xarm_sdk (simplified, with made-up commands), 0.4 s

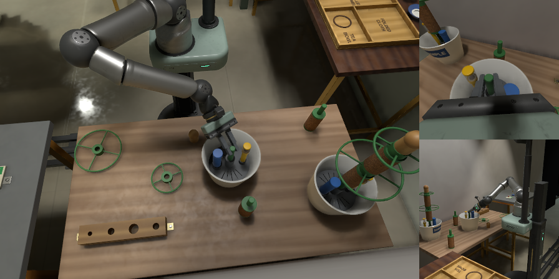R 536 172 183, 73 41 -54, 49 -87 0, 18. Camera 891 48 980, -45 6 -89, 10 99 1
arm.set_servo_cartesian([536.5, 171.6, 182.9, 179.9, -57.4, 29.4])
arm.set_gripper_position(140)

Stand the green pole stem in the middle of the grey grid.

arm.set_servo_cartesian([536.5, 170.6, 182.1, 180.2, -56.2, 29.1])
arm.set_gripper_position(256)
